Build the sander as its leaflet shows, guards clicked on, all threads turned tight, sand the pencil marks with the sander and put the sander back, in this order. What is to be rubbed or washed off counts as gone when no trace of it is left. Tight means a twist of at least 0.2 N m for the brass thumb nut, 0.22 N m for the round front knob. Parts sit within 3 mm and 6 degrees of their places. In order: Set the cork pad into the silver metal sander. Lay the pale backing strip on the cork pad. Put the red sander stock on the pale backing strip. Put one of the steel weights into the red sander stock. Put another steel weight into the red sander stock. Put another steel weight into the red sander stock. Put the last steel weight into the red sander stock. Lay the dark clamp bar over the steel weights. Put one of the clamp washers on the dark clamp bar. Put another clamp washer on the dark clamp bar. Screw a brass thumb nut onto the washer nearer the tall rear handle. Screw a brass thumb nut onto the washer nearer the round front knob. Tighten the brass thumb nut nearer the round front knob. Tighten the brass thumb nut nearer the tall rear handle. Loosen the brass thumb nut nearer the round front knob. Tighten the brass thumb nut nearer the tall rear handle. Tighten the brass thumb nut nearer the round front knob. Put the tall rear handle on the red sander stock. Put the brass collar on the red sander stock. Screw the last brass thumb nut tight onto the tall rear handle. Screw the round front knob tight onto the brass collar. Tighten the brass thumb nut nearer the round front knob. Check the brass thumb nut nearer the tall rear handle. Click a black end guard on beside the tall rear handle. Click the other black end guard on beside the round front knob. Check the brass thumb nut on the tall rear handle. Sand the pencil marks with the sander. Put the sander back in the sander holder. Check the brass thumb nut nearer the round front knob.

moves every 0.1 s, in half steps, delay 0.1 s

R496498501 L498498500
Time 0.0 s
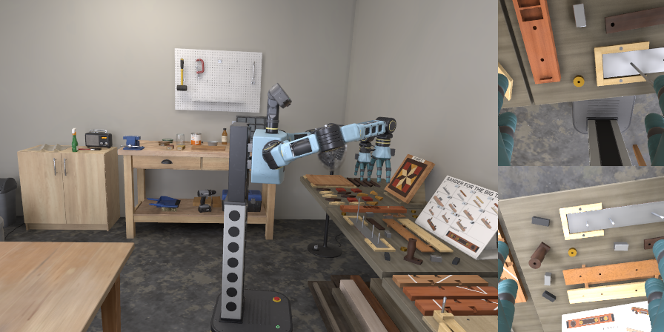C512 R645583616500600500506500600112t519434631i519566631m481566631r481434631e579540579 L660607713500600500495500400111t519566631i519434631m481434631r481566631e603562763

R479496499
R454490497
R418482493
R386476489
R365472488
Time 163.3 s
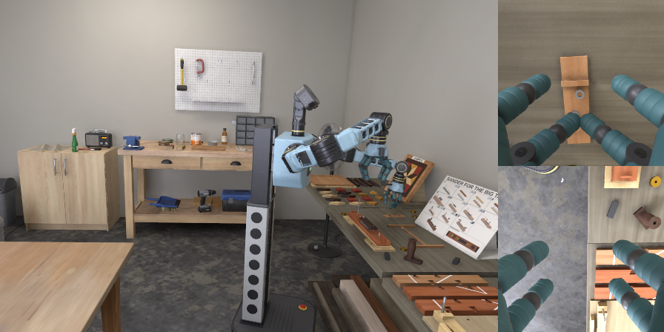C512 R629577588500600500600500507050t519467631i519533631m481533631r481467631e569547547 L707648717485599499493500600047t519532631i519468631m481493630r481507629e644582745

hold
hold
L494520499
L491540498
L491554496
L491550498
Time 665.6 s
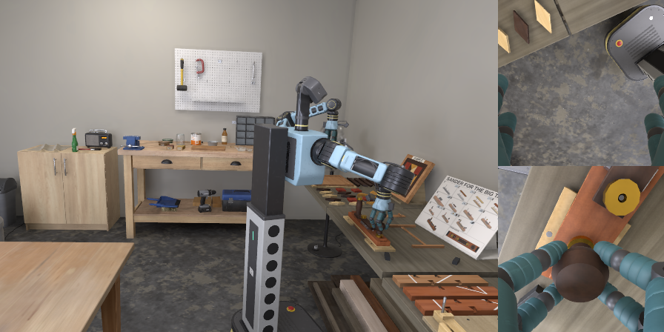C512 R655642620501600499583500556019t519482630i519518629m481517630r481482629e635571549 L619568739500600500466500406111t518566631i519434631m481434631r481566631e557542774

Ri504480491m504484493r504520491
R497500497i504480492m504484494r504520492
R499500496i504480492m504484494r504520492
R501500498i504480491m504484493r504520491
Ri504480491m504484493r504520491
R500498502i504480491m504483493r504520491
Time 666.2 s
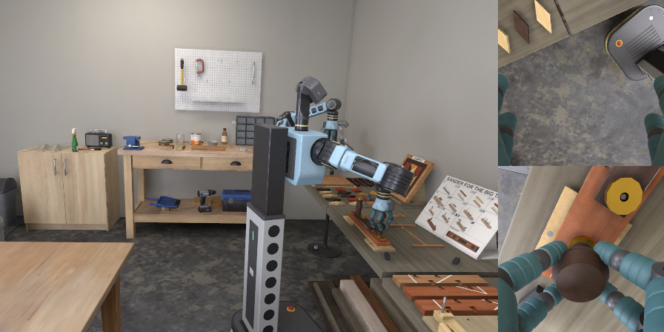C512 R655642620500600500583500556019t519482630i519518629m481517630r481482629e634571548 L619568740500600500466500406111t518566631i519434631m481434631r481566631e557542774

Ri504480491m504484493r504520491
R497500505i504480491m504484493r504520491
Ri504480491m504484493r504520491
R494502501i504480491m504484493r504520491
R494500499i504480491m504484494r504520492
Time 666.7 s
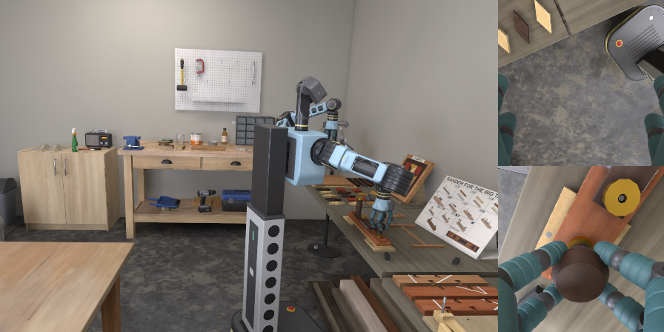C512 R655643620501600499583500555019t519482630i519518629m481517630r481482629e635571549 L619568739500600500466500406111t518566631i519434631m481434631r481566631e557542774

R495500497i504480491m504484494r504520492
Ri504480491m504483494r504520492
R499498496i504480491m504483494r504520492
R499500496i504479491m504483493r504520491
R501500498i504479491m504483493r504520491
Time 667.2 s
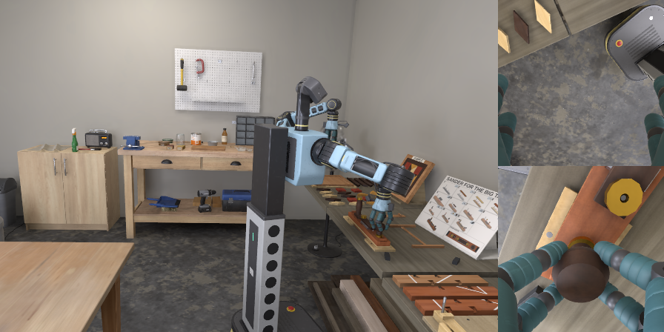C512 R655643620501600500583500556019t519482630i519518629m481518630r481482629e634571548 L619568740500600500466500406111t518566631i519434631m481434631r481566631e557542774

R502500500i504479491m504483493r504520491
R500500502i504480491m504483493r504520491
Ri504480491m504483493r504520491
R498500500i504480491m504483493r504520491
Ri504479491m504483493r504520491
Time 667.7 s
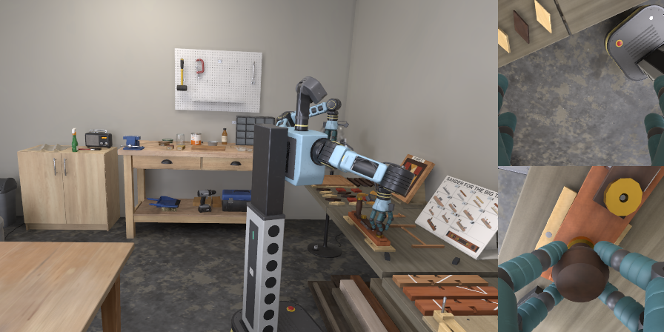C512 R655643620501600499583500556019t519482630i519518629m481518630r481482629e635571549 L619568739500600500466500406111t518566631i519434631m481434631r481566631e557542774

R496498501i504480491m504483493r504520491
Ri504480491m504483493r504520491
Ri504480491m504483493r504520491
Ri504480491m504483493r504520491
Ri504480491m504483493r504520491
Ri504480491m504483493r504520491
R496500499i504480491m504483493r504520491
R496502501502500501500i504480491m504483493r504520492
Ri504480491m504483493r504520492
R498498500500500500500i504480491m504483493r504520492
Ri504480491m504483493r504520492
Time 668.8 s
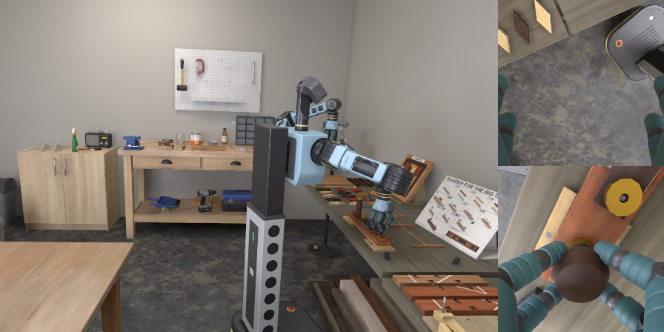C512 R655643620500600500583500556019t519482630i519518629m481518630r481482629e635571548 L619568739500600500466500406111t518566631i519434631m481434631r481566631e557542774

Ri504479491m504483493r504520492
Ri504480491m504483493r504520491
Ri504480491m504483493r504520491
Ri504480491m504483493r504520491
Ri504480491m504483493r504520492
R496500501i504480491m504483493r504520492
R496502499502500501500i504480491m504483493r504520492
R496504499i504480491m504483493r504520492
Ri504480491m504483493r504520492
R498498500500500500500i504480491m504483493r504520492
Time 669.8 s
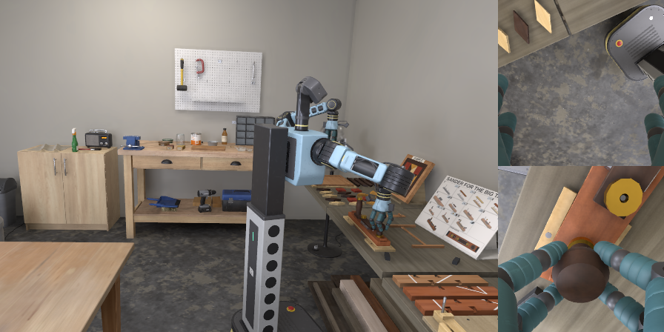C512 R655643620500600500583500556019t519482630i519518629m481518630r481482629e634571548 L619568739500600500466500406111t518566631i519434631m481434631r481566631e557542774

Ri504480491m504483493r504520492
Ri504479491m504483493r504520492
Ri504480491m504483493r504520492
Ri504480491m504483493r504520492
R498498500500500500500i504480491m504483493r504520492
R496498501500524500500i504480491m504483493r504520492
R496500501500568500500i504480491m504483493r504520492
R496500501500608500500i504480491m504483493r504520492
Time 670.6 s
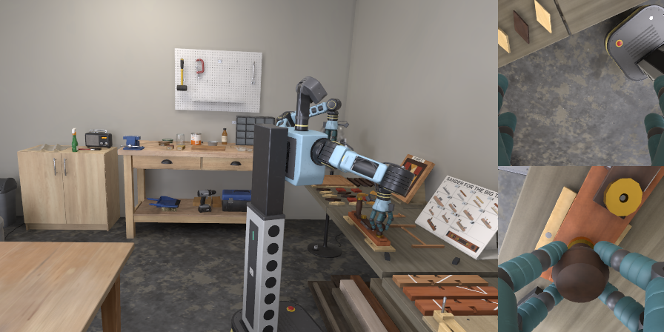C512 R655643620500600500586500551019t519482630i519518629m481518630r481482629e635571548 L619568739500600500466500406111t518566631i519434631m481434631r481566631e557542774

R496500501500632500500i504480491m504483493r504520492
R496502501502642500500i504480491m504483493r504520492
R496500501502646500500i504479491m504483493r504519492
R496500501502648500500i504480491m504483493r504519492
R498500500500650500500i504479491m504483493r504519492
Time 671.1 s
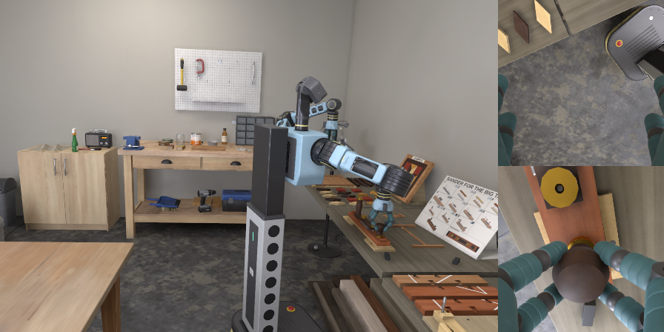C512 R655643620500600500594500465019t519482630i519518629m481518630r481482629e634572548 L619568739500600500466500406111t518566631i519434631m481434631r481566631e557542774

R496500501500648500500i504479491m504483493r504519492
R496500501500648500500i504479491m504483493r504519492
R496500501500648498500i504479491m504483493r504519492
R498500500500648498500i504479491m504483493r504519492
R496500501500648498500i504479491m504483493r504519492
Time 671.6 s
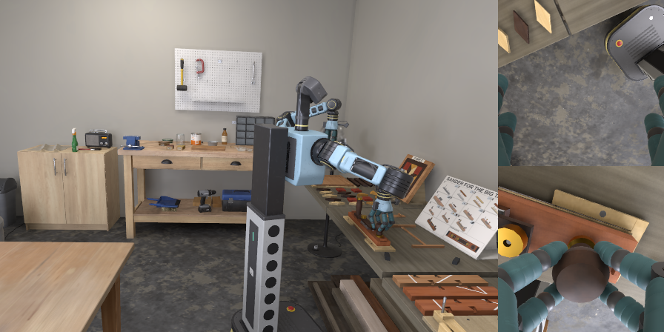C512 R655643620500600500520500402019t519482630i519518629m481518630r481482629e634574548 L619568739500600500466500406111t518566631i519434631m481434631r481566631e557542774

R498500500501648498500i504479491m504483493r504519492
R498502500501648498500i504479491m504483493r504519492
R498500500500648500500i504479491m504483493r504519492
R498500500500648500500i504479491m504483493r504519492
R498500500500648500500i504479491m504483493r504519492
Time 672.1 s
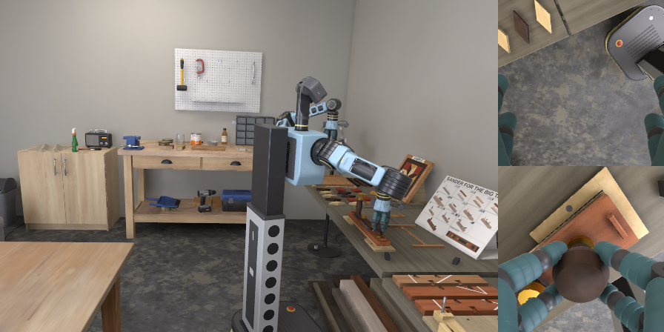C512 R655643620500600500428500431019t519482630i519518629m481518630r481482629e633575548 L619568739500600500466500406111t518566631i519434631m481434631r481566631e557542774

R498500500500648498500i504479491m504483493r504519492
R498502500500648500500i504479491m504483493r504519492
R498500500500648500500i504480491m504483493r504519492
R498500500500646500500i504480491m504483493r504519492
R498500500500646500500i504480491m504483493r504519492
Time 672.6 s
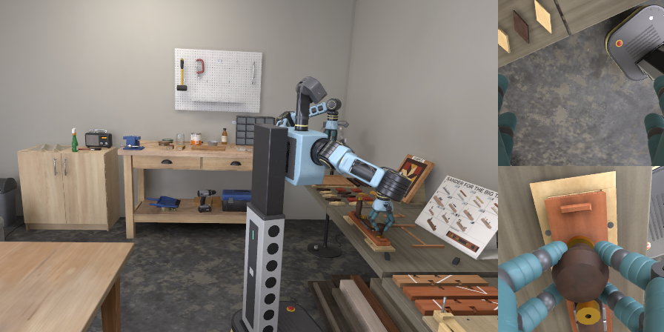C512 R655643620500600500403500525019t519482630i519518629m481518630r481482629e632576548 L619568739500600500466500406111t518566631i519434631m481434631r481566631e557542774

R498500500500646500500i504480491m504483493r504519492
R498500500500648500500i504480491m504483493r504519492
R498500500500648500500i504480491m504483493r504519492
R498500499500624500500i504480491m504483493r504519492
R498500499500580500500i504480491m504483493r504519492
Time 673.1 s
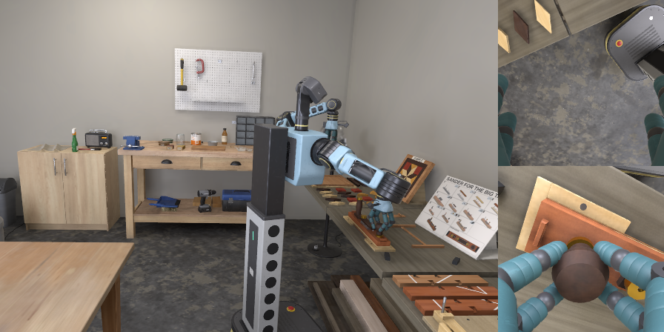C512 R655643620501600500469500595019t519482630i519518629m481518630r481482629e631578548 L619568739500600500466500406111t518566631i519434631m481434631r481566631e557542774

Ri504480491m504483493r504519492
Ri504480491m504483493r504519492
Ri504480491m504483493r504519492
Ri504480491m504483493r504519492
Rt499508498i503484494m503487496r503515495
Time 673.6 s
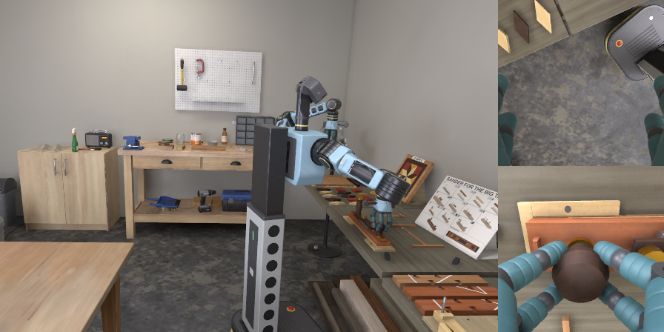C512 R655643620501600500494500600019t519482630i519518629m481518630r481482629e631578548 L619568740500600500466500406111t518566631i519434631m481434631r481566631e557542774

R498500500500488500500t500503499i501495498m501496498r501505498
R498500500500468500500t500499500i500501500m500501500r500499500
R498502499500428500500t500497500i500503500m500503500r500497500
R498500499500390500500t499495500i500505500m500505500r500496500
R498500499498362500500t499493501i500507501m500508501r500493501
R498498500498348500500t499492501i500508501m500508501r500492501
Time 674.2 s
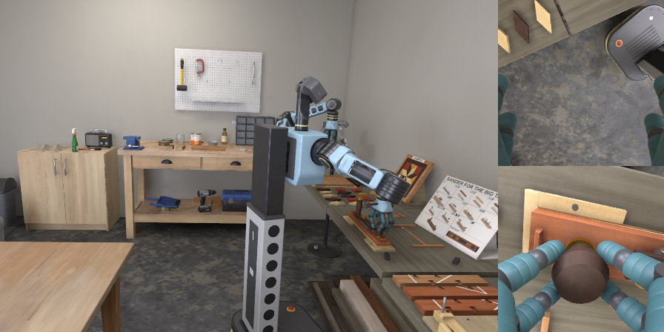C512 R655644620500600500455500589028t519478630i519522630m481522630r481477630e631578548 L619568740500600500466500406111t518566631i519434631m481434631r481566631e557542774

R498498500500344500500t500495501i500505501r500495501
R498498500500342500500m500502501r500498501
R498500499500342500500e504490499
R498500499500342500500
R498500499500342500500
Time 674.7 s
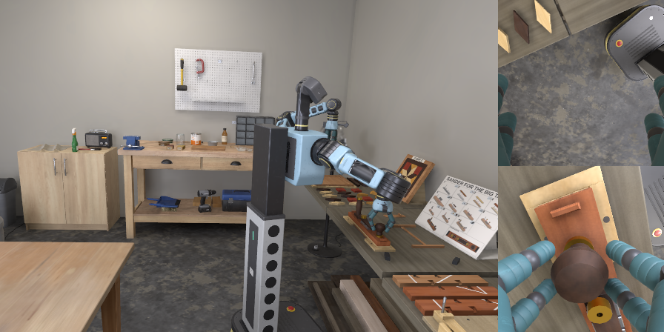C512 R655643620500600500400500504040t519472631i519528631m481528631r481472631e632577548 L619568740500600500466500406111t518566631i519434631m481434631r481566631e557542774

R500498500500342500500
R498498500500342500500
R498498500500342500500
R498498500500342500500
R498500499500342500500
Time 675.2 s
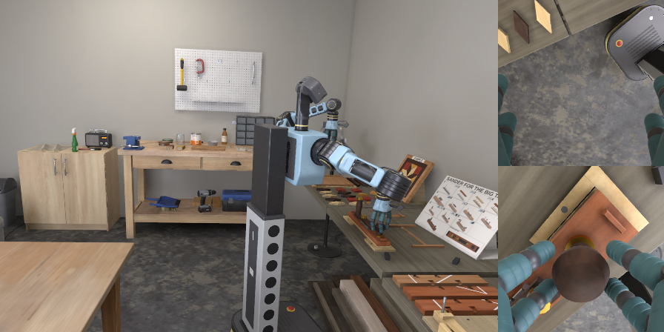C512 R655643620500600500450500413040t519472631i519528631m481528631r481472631e633576548 L619568740500600500466500406111t518566631i519434631m481434631r481566631e557542774

R498500499500342500500
R500500498500342500500e503488497
R500498498500342500500
R498498499500342500500
R498498500500342500500
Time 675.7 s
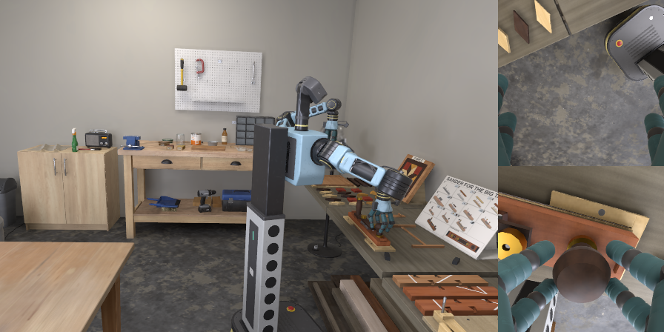C512 R655643620500600499553499415040t519472631i519528631m481528631r481472631e633574548 L619568740500600500466500406111t518566631i519434631m481434631r481566631e557542774

R498498500500342500500
R498500500500342500500
R498500500500342502500
R498500500500342502500
R498498499500342500500
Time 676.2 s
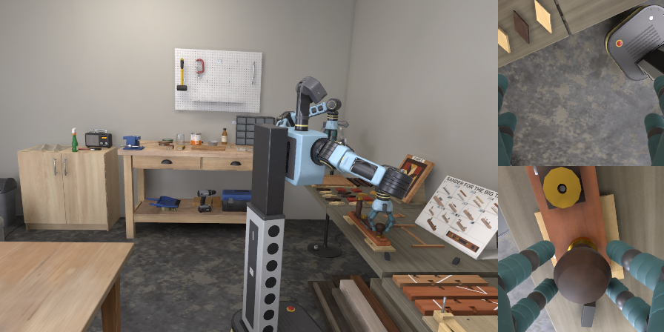C512 R655643620500600500600500507040t519472631i519528631m481528631r481472631e634574548 L619568740500600500466500406111t518566631i519434631m481434631r481566631e557542774

R498500499500342500500
R498500499500348500500
R500500498498388500500
R500498500
R500498500500474500500
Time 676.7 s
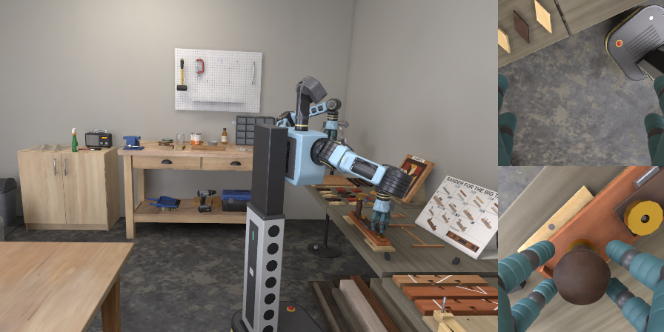C512 R655644620500600500551500586040t519472631i519528631m481528631r481472631e634573548 L619568740500600500466500406111t518566631i519434631m481434631r481566631e557542774

hold
hold
hold
hold
R498500499500514500500t500510500i500490501m500494500r500505500
R498500499500534500500
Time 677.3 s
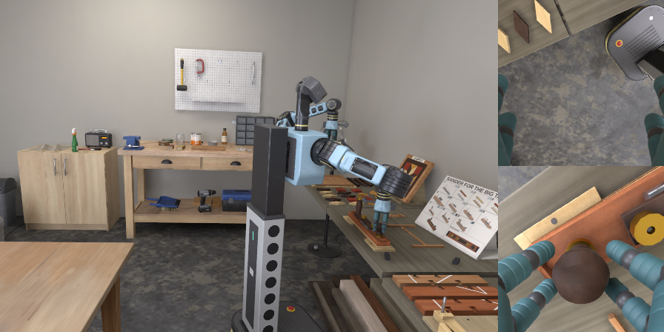C512 R655643620500600500545500589039t519472631i519528631m481528631r481472631e634573548 L619568740500600500466500406111t518566631i519434631m481434631r481566631e557542774

R498500499500574500500t500505500i500496500m500494500r500505500
R498498500500610500500t500503500i500496500m500494500r500505500e502498501
R498498500500638500500t499500500i500499500m500498500r500505500
R498500500500652500500t500503499i500495498m500495498r500504499
R498500499500656498500t500508497i500487495m500486495r500512496
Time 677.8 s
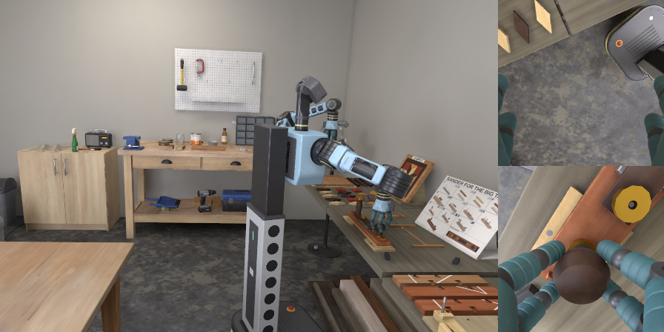C512 R655643620500600500588500547024t518480631i519520632m481522632r481479631e634573548 L619568740500600500466500406111t518566631i519434631m481434631r481566631e557542774

R498500499500658498500t500514495i500478491m500477491r500520492
R498498499500658498500t500515494i500476490m500475490r500523490
R498496499502660500500m500477490
R498496499502660500500i500478490
R496496499502660500500r500520491
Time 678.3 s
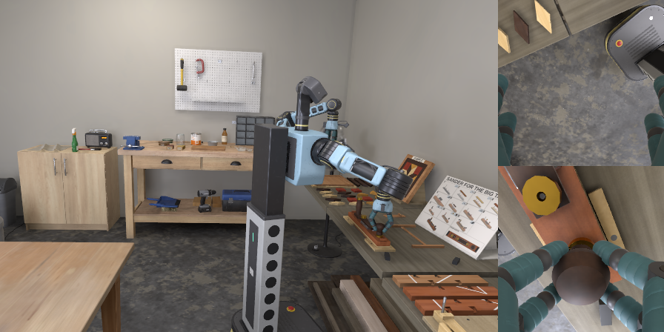C512 R655644620500600500583500444018t519483630i519517630m481518631r481481630e633575548 L619568740500600500466500406111t518566631i519434631m481434631r481566631e557542774

R496496499500658500500
R496496499500658500500e502498501
R496496501500658500500
R498496500500660498500
R498496500500660498500
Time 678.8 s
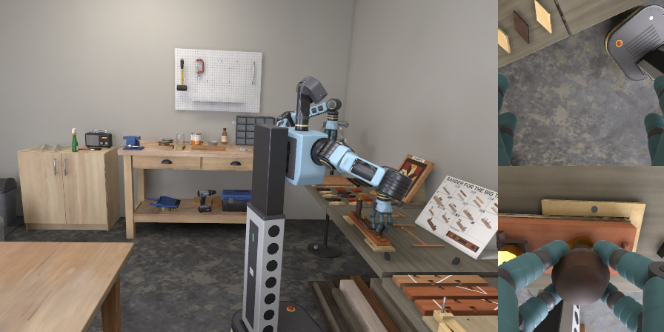C512 R655644620500600500489500401018t519483630i519517630m481518630r481482630e633575548 L619568739500600500466500406111t518566631i519434631m481434631r481566631e557542774

R498496500500660500500
R498496500500658500500
R498496500500658500500
R498496500500658500500
R498496500500658498500
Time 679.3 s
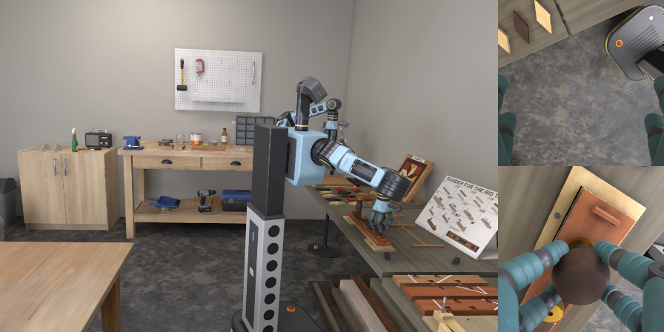C512 R655644620500600500407500463018t519483630i519517630m481518630r481482630e632577548 L619568739500600500466500406111t518566631i519434631m481434631r481566631e557542774

R498496500500660498500
R498496500500660498500
R498496500500660500500
R498494500502658500500e500498500
R498496500502658500500
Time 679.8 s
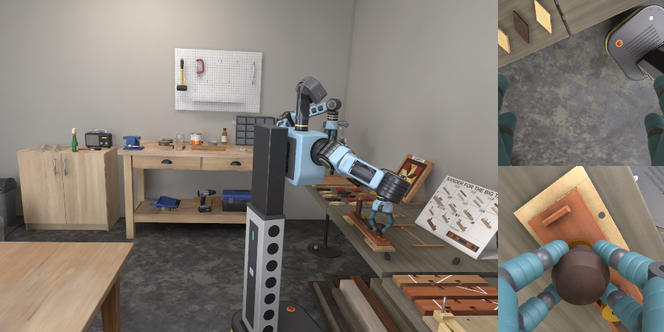C512 R655644620500600500424500565018t519483630i519517630m481518630r481482630e632578548 L619568739500600500466500406111t518566631i519434631m481434631r481566631e557542774

R498494500500650500500
R498494500500610500500
R498494500500564500500
hold
Rt499511496i501482492m501482493r501517493
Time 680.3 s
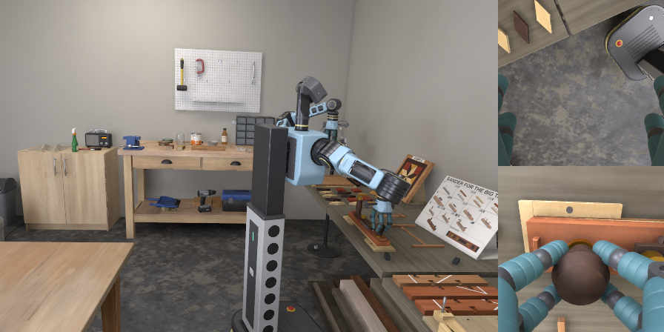C512 R655644620500600500493500600018t519483630i519517630m481518630r481481630e631578548 L619568739500600500466500406111t518566631i519434631m481434631r481566631e557542774

Rt499509497i501484494m501485494r501515495
Rt499511496i501482492m501482493r501517493
R498494500500494500500t500506498i500490497m500491497r500509497
R498494499500480500500t500501500i500499500m500499500r500501500
R498494499500450500500t500498500i500502500m500502500r500498500
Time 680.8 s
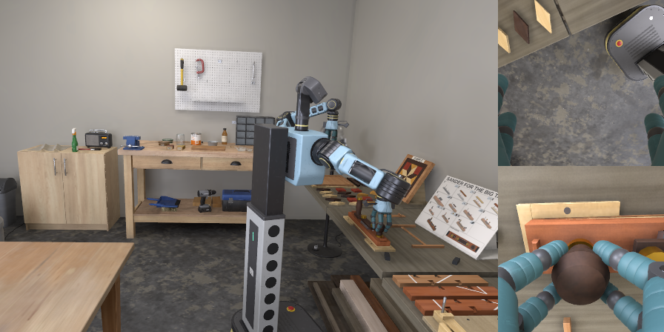C512 R655644620500600500492500600020t519482630i519518631m481519631r481480631e631578548 L619568739500600500466500406111t518566631i519434631m481434631r481566631e557542774

R498496499500408500500t500496500i500504500m500504500r500496500
R498496500500374500500t499492500i500508500m500508500r500493500
R498498500500352500500t499491501i500509500m500509500r500492500
R498498500500344500500t499492500i500507500r500495500
R498500499500342498500t500497500i500503500m500503500
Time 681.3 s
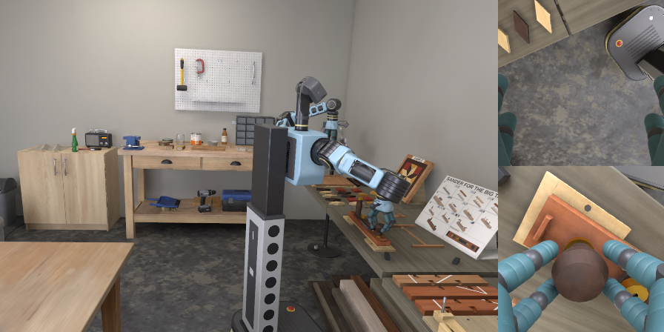C512 R655643620500600500423500564039t519472631i519528631m481528631r481472631e632577548 L619568740500600500466500406111t518566631i519434631m481434631r481566631e557542774

R498498499500342498500
R498498499500342498500m500499500
R498498500500342500500
R498500500498342500500
R500500500500340500500e507490502
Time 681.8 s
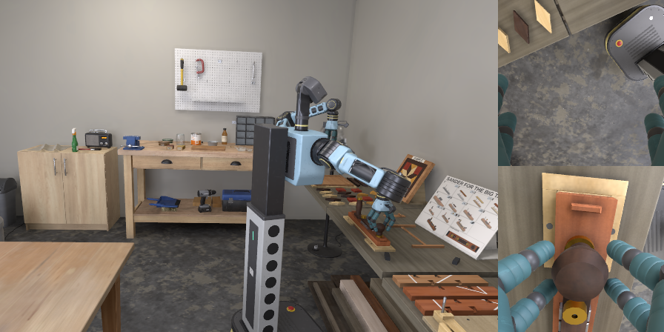C512 R655643620500600500407500462040t519472631i519528631m481528631r481472631e632577548 L619568740500600500466500406111t518566631i519434631m481434631r481566631e557542774

R500498500500340500500
R500498498500342500500
R498498499500342500500
R498498499500342500500
R498498499500342500500
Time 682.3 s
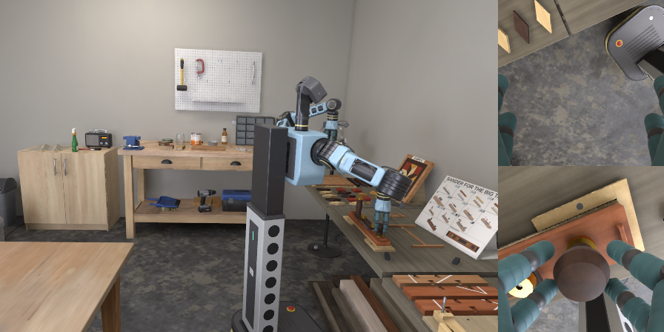C512 R655643620500600500490500400040t519472631i519528631m481528631r481472631e633575548 L619568740500600500466500406111t518566631i519434631m481434631r481566631e557542774

R498498499500342500500
R498498500500340500500
R498498500500340500500
R498500500500340500500
R498500499500342500500
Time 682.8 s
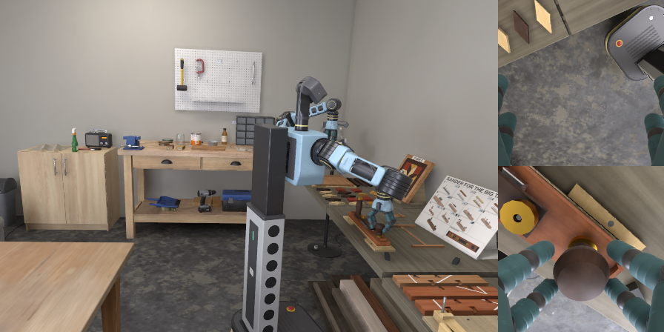C512 R655643620500600500584500445040t519472631i519528631m481528631r481472631e633574548 L619568740500600500466500406111t518566631i519434631m481434631r481566631e557542774

R498500499500342500500
R498498500500342500500e504490501
R498498500500342500500
R498498500500342500500
R498500499498342500500
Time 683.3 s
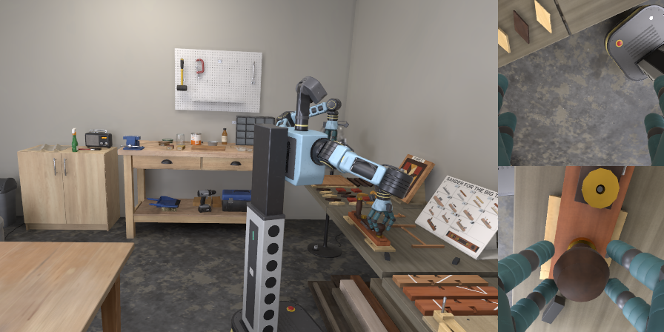C512 R655643620501600500587499548040t519472631i519528631m481528631r481472631e634573548 L619568740500600500466500406111t518566631i519434631m481434631r481566631e557542774

R500500498498366500500
R500500498498412500500
hold
hold
hold
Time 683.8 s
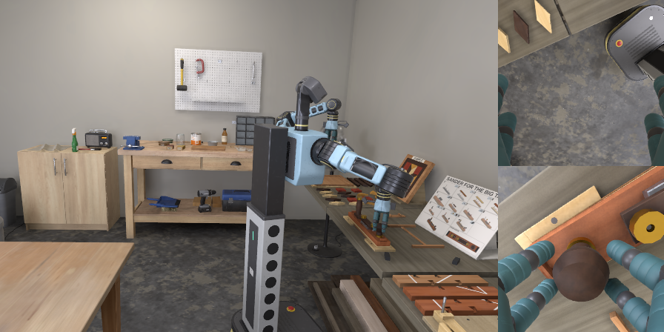C512 R655643620500600499545500589040t519472631i519528631m481528631r481472631e634573548 L619568740500600500466500406111t518566631i519434631m481434631r481566631e557542774

hold
R498498500500514500500t500505500i500494500m500495500r500505500
R498498500502534500500t500510500i500490500r500510500
R498500500502574500500i500495500m500495500
R498500499502610500500t500504500i500495500m500495500r500504500
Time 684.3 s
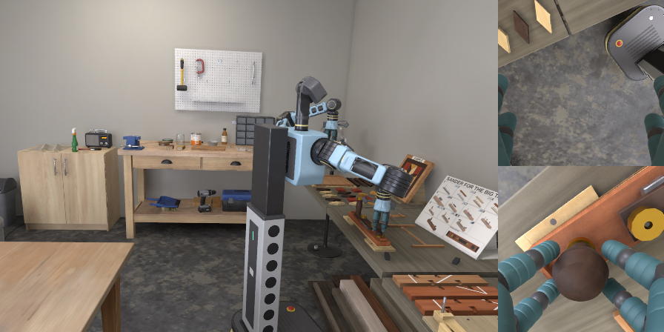C512 R655643620500600500558500581027t519479631i519522631m481524631r481478631e634573548 L619568740500600500466500406111t518566631i519434631m481434631r481566631e557542774

R498500499500638500500t500498500i500496500m500495500r500499500
R498498500500652500500t499500500i500499500m500498500r500501500
R498500500500656500500t500507498i500491497m500491497r500510497
R498500500500658500500t500513496i500482493m500483493r500520493e502500501
R498500499500658498500t500516494i500476489m500476490r500526489
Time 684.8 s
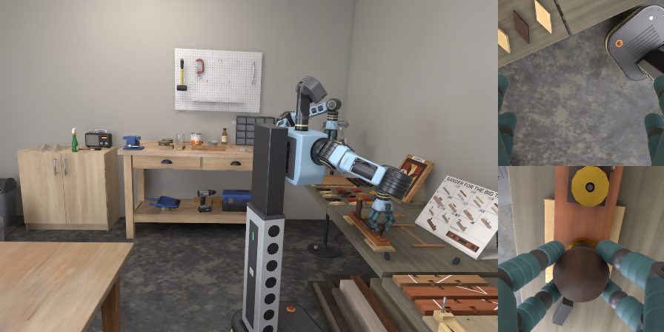C512 R655643620500600500600500496022t519481630i519519631m481520631r481480631e633574548 L619568740500600500466500406111t518566631i519434631m481434631r481566631e557542774

R498498499500660498500
R498498500500660498500i500477490r500523490
R498496499502660500500r500522490
R498496499502658500500
R498496499502658500500
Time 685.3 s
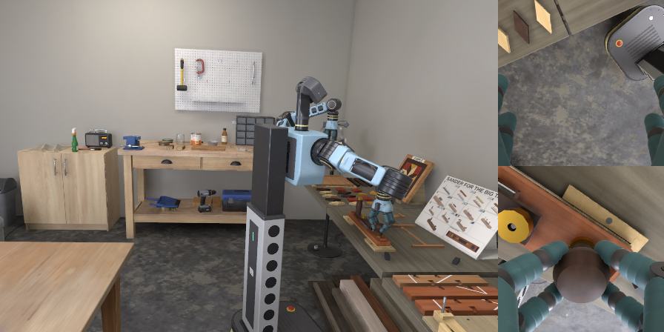C512 R655644620500600500542500409020t519482630i519518630m481519630r481482630e633575548 L619568740500600500466500406111t518566631i519434631m481434631r481566631e557542774

R498498499500658498500
R498498500500660498500
R496498501500660500500
R498498500500658500500
R496498501500658500500e500504500
